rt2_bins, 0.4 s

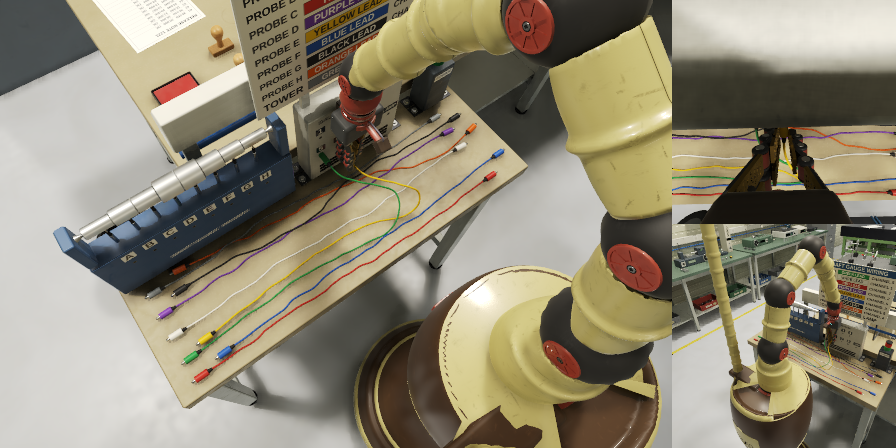R 560 -10 109, 6 0 -100, 2 -100 0, 12. Camera 146 345 986, 32 -25 -92, -58 -81 2

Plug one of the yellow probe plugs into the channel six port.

0 129 127 127 128 128 128 254
